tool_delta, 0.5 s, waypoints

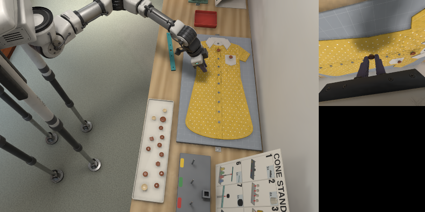R 218 907 712, 47 88 -5, 8 1 100, 18. Base. Camera 984, 0 88 48, 100 0 0

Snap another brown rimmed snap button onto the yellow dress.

R446590546494499490482 B500500500
